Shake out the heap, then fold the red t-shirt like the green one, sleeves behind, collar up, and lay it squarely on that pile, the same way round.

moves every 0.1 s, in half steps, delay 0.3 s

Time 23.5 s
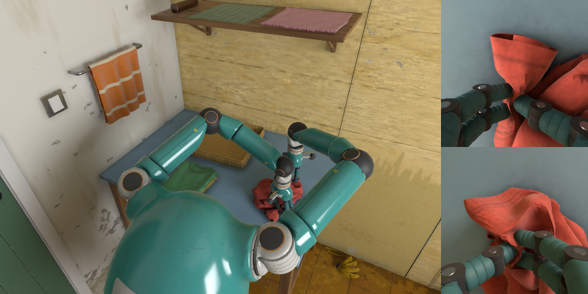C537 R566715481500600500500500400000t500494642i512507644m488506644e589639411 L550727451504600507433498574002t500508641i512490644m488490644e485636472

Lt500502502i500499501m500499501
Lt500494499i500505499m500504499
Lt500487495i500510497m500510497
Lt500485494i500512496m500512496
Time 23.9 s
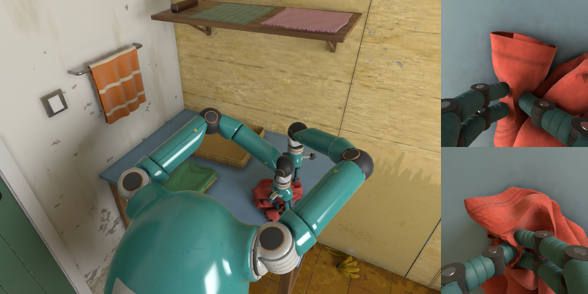C537 R566715481500600500500500400000t500494642i512507644m488506644e589639411 L550727451504600507433498574012t500515645i512486646m488486646e485636472

Lt500486494i500511496m500511496
Lt500491496i500508497m500508497
Lt500485493i500512495m500513495
Lt500485492
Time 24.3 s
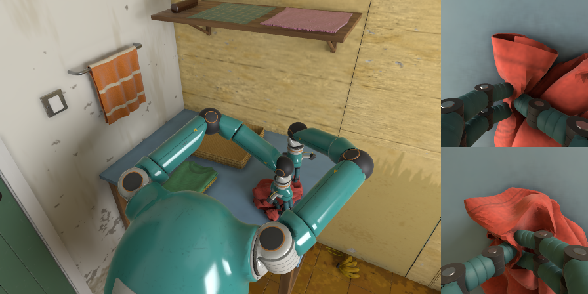C537 R566715481500600500500500400000t500494642i512507644m488506644e589639411 L550727451504600507433498574000t500507643i512492645m488492645e485636472

Lt500478487i500518491m500519491
Lt500475483i500521489m500522488
Lt500474483i500522489m500522488
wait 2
R500492500500506500500 L497490499m500522488
R500482500500514500500 L495478498
R499470503500522500500 L494464496500502500500
R499460503500530500500 L491454495502504499500
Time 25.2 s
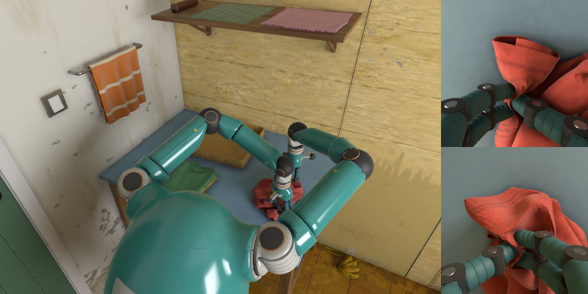C537 R566715481500600500498500400000t500494642i512507644m488506644e589639411 L550726451504600507433498574000t500506643i512493645m488493645e485636472

R500454504499534498500 L489448496
R499454503497536499500 L489446494502502499500
R497454503498536501500 L487446495502502499500
R497454503500536500500 L486446493502502499500
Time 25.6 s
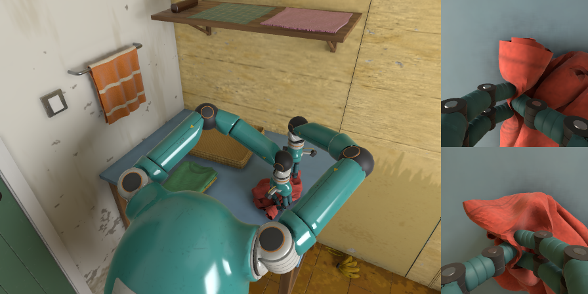C537 R565705482500600500474500403000t500494642i512507644m488506644e588635411 L548715450505600508434497575000t500506643i512493645m488493645e482630472

R495456504502536499500 L486448493502502499500
R495456502500538500500 L486450493502502499500
R495456504501538502500 L484450494502502499500
R495456504503536501500 L483452492501502497500
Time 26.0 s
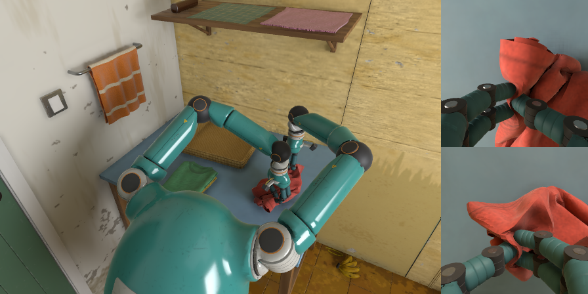C537 R565697482500600500452500412000t500494642i512507644m488506644e586631410 L545705449506599509435497576000t500506643i512493645m488493645e477623471

R495458504503536501500e486472493 L483452492
R493458503503536501500t500525484 L482452493501502497500
R493456503505536502500 L482450493500502496500
R493458505506536504500 L481454491500500496500
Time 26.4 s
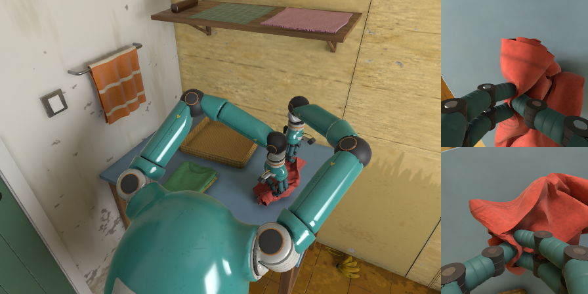C537 R564687483500600502429501429000t500494642i512507644m488506644e583625409 L541694447507599510436497577000t500506643i512493645m488493645e472616471

R492458506506536504500 L481454491500500496500
R491458504506534504500 L480454494500502496500
R489458505506534504500 L479454492499502494500
R490458507507536506500 L478456490499502494500e467486506
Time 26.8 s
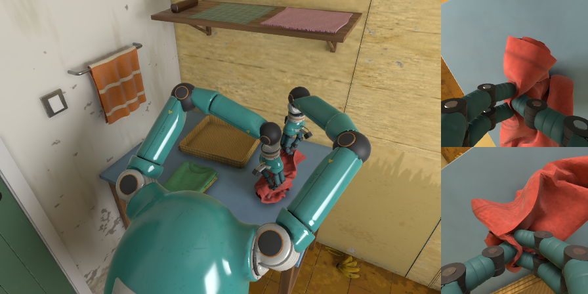C537 R562678485498600506412502452000t500495642i512507644m488506644e581621408 L537684445511599510437499578000t500506643i512493645m488493645e465611471

R490460507507536506500 L479456492499500494500e471494513
R490460507508536508500 L479458492499500494500e471496513
R488460507508534508500e501494493 L476458491499500494500e471498515
R489462505508534508500e504498494 L475458489499502494500e472502517
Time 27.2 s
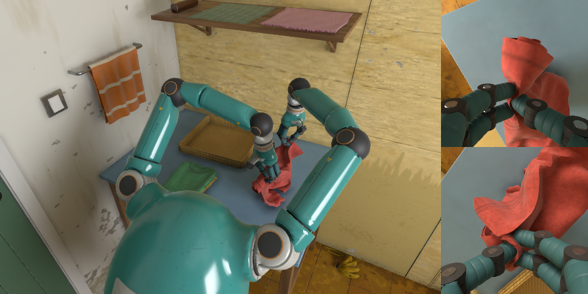C537 R560668486497599512403500477000t500495642i512507644m488506644e579617406 L533674443516598510438502578000t500506643i512493645m488493645e458607472

R489462505508534509500e503496492 L476462491499502492500e470498511
R490466507508532509500e504500494 L477466493499500494500e469494505
R492472506508524508500 L482472493500500496500e478496505
R495484502504516505500 L489482494498500496500e488502507
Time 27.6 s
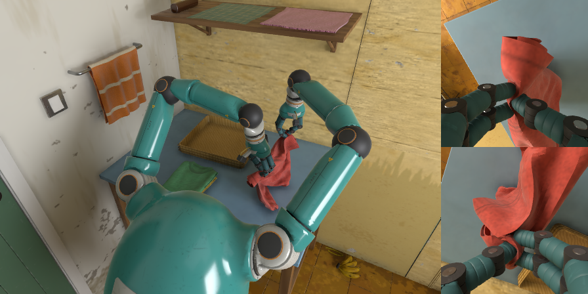C537 R557660487495598519400494503000t500495642i512507644m488506644e579615404 L527665441522597509439506579000t500506643i512493645m488493645e451607475

R496492502 L495492498e493502505
Le499502503
R500500500
hold
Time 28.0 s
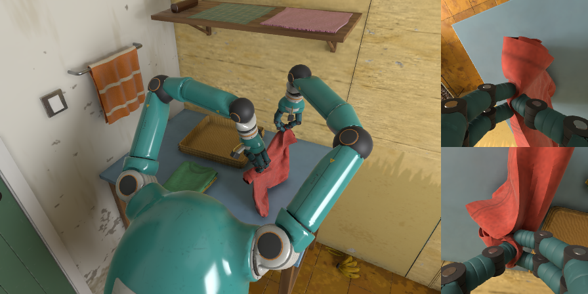C537 R555655488494597523402490516000t500495642i512507644m488506644e579615404 L525660440525596509439509579000t500506643i512493645m488493645e448607476

hold
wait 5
R502484499504502498500e505504498 L501484497502500495500
R505466496507504497500e508504494 L505464496504502489500e496498500
R506446493511506495500e507502490 L506442493505502487500e495500502
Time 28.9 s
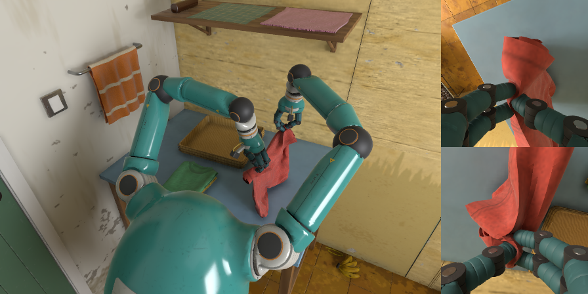C537 R555655488494597523402490515000t500495642i512507644m488506644e579615404 L525660440525597509439509579000t500506643i512493645m488493645e448607476

R508434492515508494500e503492486 L507428490506502484500e496498500
R509426492516508493500e497486484 L507420490509502481500i500522488e496494495
R509424490516506493500e496488486 L507420490508504479500e498496496
R509428492515506494500 L507422490506504480500e500496496
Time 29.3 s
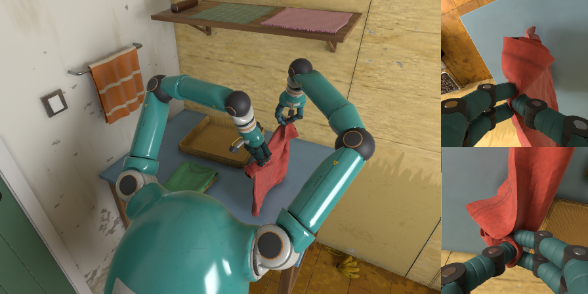C537 R557645487498595531402492519000t500495642i512507644m488506644e580615402 L526649439534593512441511580000t500506643i512493645m488493645e447606476

R510430493515508494500 L508426492507502482500e500488489
R507442495513506494500e493488494 L506438493506500484500e504492489
R504460494509504496500e499500503 L504456494504502489500e509500496
R504482498 L504478498502502495500e509504500
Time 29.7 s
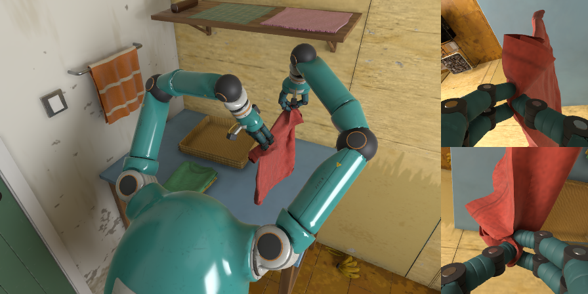C537 R559627485505590543403494524000t500495642i512507644m488506644e579611398 L528630437549585517445515582000t500506643i512493645m488493645e446605474

hold
hold
hold
hold
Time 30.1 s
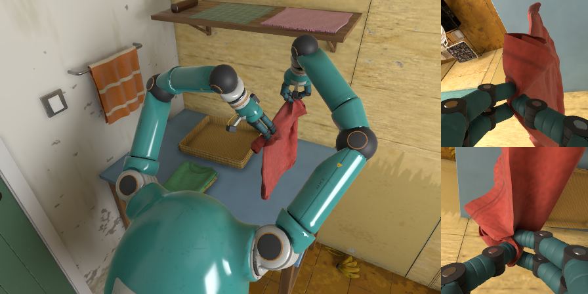C537 R560623485506589545403495524000t500495642i512507644m488506644e578611398 L528625437552584518446516583000t500506643i512493645m488493645e448605474

R471562519 L470564515
R444624536 L442624532e416524548
R451608532 L449606533e412504523
L475540513
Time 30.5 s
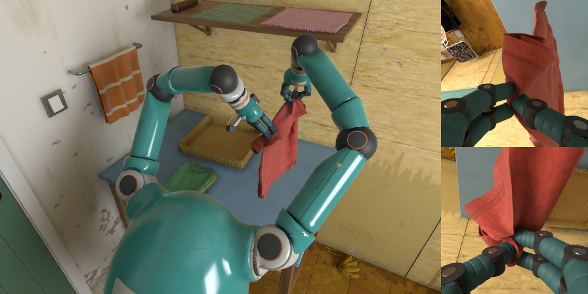C537 R557628486506589545403495524000t500495642i512507644m488506644e579612399 L526631437552583518446516583000t500506643i512493645m488493645e445607477

R521456484 L519456483e529490485
R557384466 L558384464e572470455
R554388468 L555388467
R523448483 L523448483
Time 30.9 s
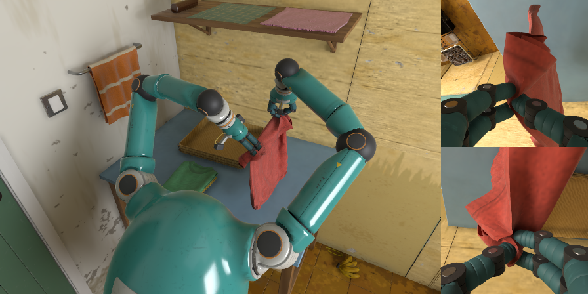C537 R554634488507589545403495525000t500495642i512507644m488506644e581615401 L523636440552583518446516583000t500506643i512493645m488493645e436607479

R485532511 L484528509e502524523
R452602534 L453598532e460544557
R448618536 L445616535e423524543
R468566516 L464568518e442500512
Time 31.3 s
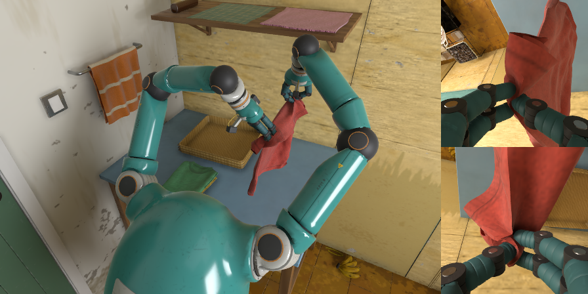C537 R558626485506589545403494524000t500495642i512507644m488506644e579612399 L527629437552584518446516583000t500506643i512493645m488493645e445604475

R502490495 L501490493e499492494
R543410474 L544410472e564484472
R559378465 L562378466e579472452
R537420475 L538422477e547478462
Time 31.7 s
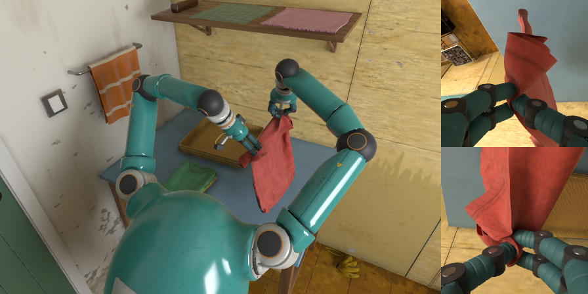C537 R551640490507589545403495524000t500495642i512507644m488506644e581615401 L520642441553583518446516583000t500506643i512493645m488493645e435607480

R501494497 L500492496e511504500
R464576527 L464572522e474536544
R445622539 L443620538e422528547
R459592527 L455592526e425506522
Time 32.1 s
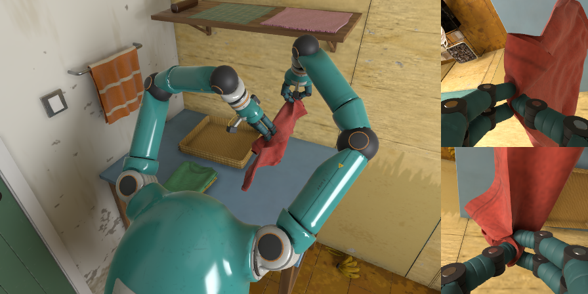C537 R559624485506589545403494524000t500495642i512507644m488506644e579611399 L528627436552584518446516583000t500506643i512493645m488493645e446604474

R486524504 L484524503
R528440479 L530438478e542488482
R559376465 L562376466e583474455
R549396472 L551398471e563474455
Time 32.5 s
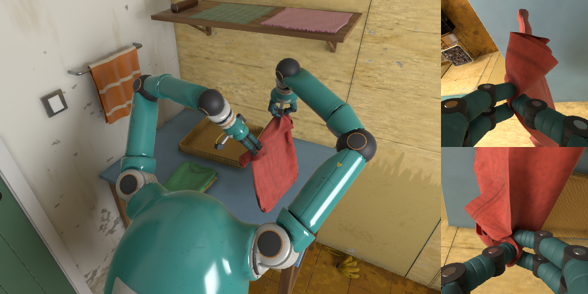C537 R551641490507589545403495524000t500495642i512507644m488506644e581616402 L520644441553583518446517582000t500506643i512493645m488493645e434607480

R519460487 L518458486
hold
R497500503
hold
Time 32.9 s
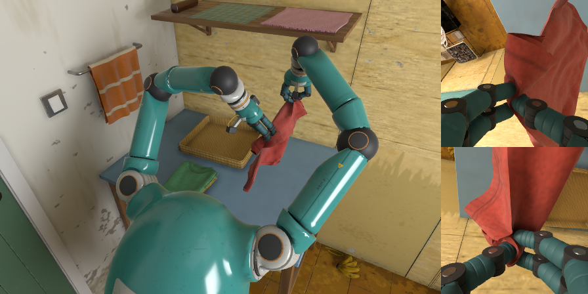C537 R560623485506589545403494524000t500495642i512507644m488506644e578611399 L528626436552584518446516583000t500506643i512493645m488493645e446603473

hold
hold
hold
hold
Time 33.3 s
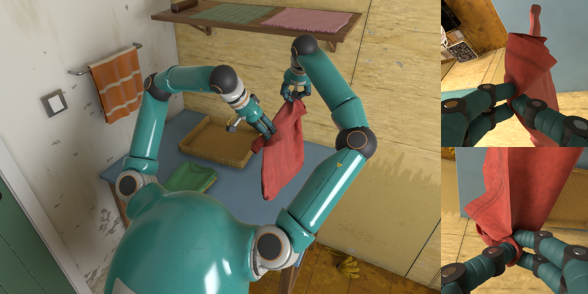C537 R560623485506589545403495524000t500495642i512507644m488506644e578611399 L528626436552583518446516583000t500506643i512493645m488493645e446603473

hold
hold
hold
hold
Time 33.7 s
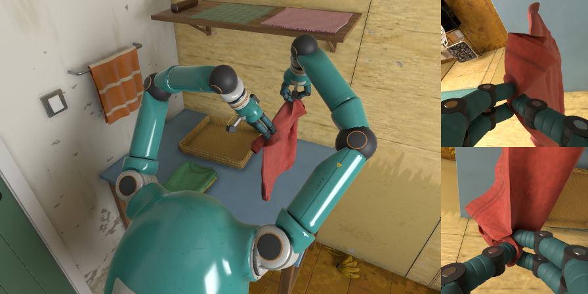C537 R560623485506589545403495524000t500495642i512507644m488506644e578611399 L528626436552583518446516583000t500506643i512493645m488493645e446603473

hold
hold
hold
hold
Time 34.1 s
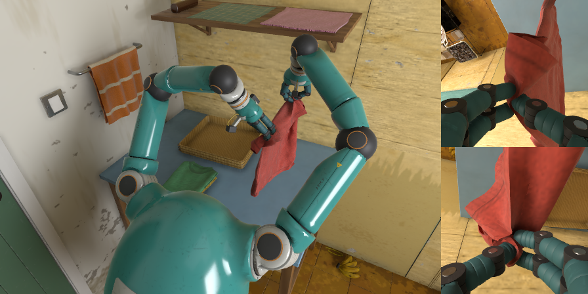C537 R559623485506589545403495524000t500495642i512507644m488506644e578611399 L528626436552583518446516583000t500506643i512493645m488493645e446603473

hold
hold
hold
hold
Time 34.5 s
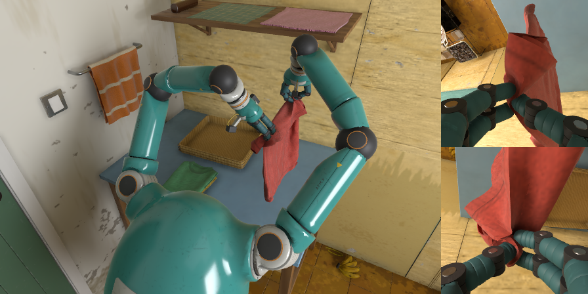C537 R559623485506589545403495524000t500495642i512507644m488506644e578611399 L528626436552583518446516583000t500506643i512493645m488493645e446603473

hold
hold
hold
hold
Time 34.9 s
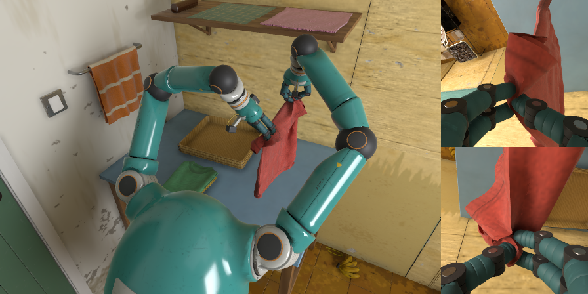C537 R559623485506589545403495524000t500495642i512507644m488506644e578611399 L528626436552583518446516583000t500506643i512493645m488493645e446603473

hold
hold
hold
hold
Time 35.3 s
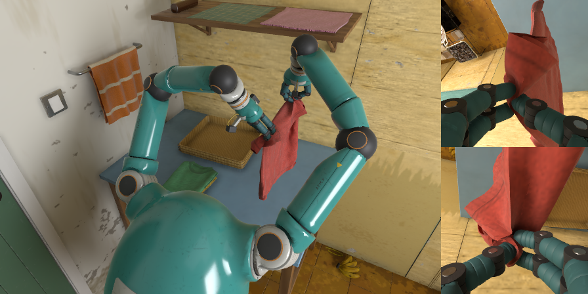C537 R559623485506589545403495524000t500495642i512507644m488506644e578611399 L528626436552583518446516583000t500506643i512493645m488493645e446603473

hold
hold
hold
hold
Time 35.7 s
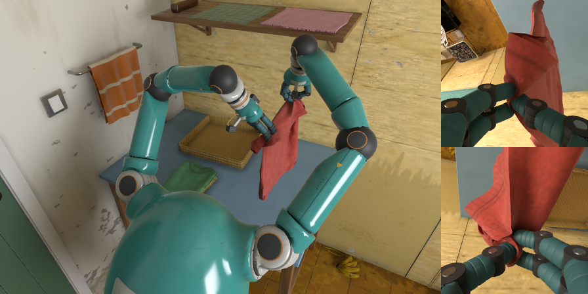C537 R560623485506589545403495524000t500495642i512507644m488506644e578611399 L528626436552583518446516583000t500506643i512493645m488493645e446603473

hold
hold
hold
hold
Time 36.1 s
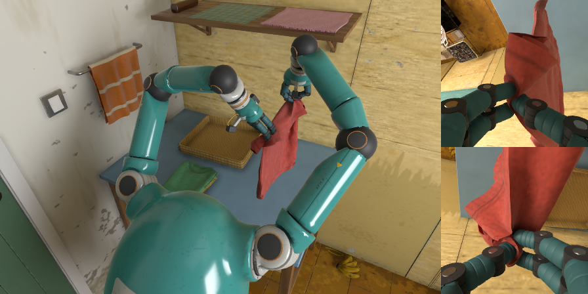C537 R559623485506589545403495524000t500495642i512507644m488506644e578611399 L528626436552583518446516583000t500506643i512493645m488493645e446603473

hold
hold
hold
hold
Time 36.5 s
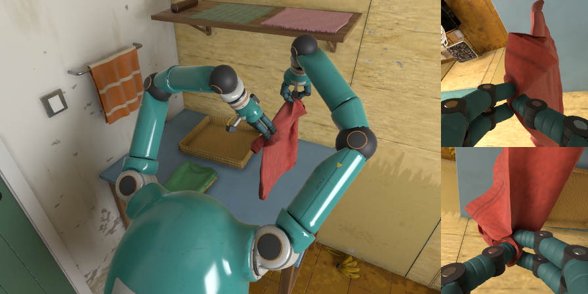C537 R560623485506589545403495524000t500495642i512507644m488506644e578611399 L528626436552583518446516583000t500506643i512493645m488493645e446603473

hold
hold
hold
hold
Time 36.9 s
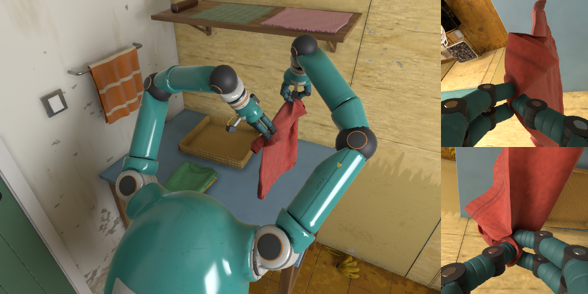C537 R559623485506589545403495524000t500495642i512507644m488506644e578611399 L528626436552583518446516583000t500506643i512493645m488493645e446603473

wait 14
R516502491 L515504489
R532504477499502503500 L533508475498502501500e542508492
R549506463498504505500 L552514460494506501500e567518488
R561508456497504503500 L564520452492506501500
R561512454497504503500 L566526451493506503500
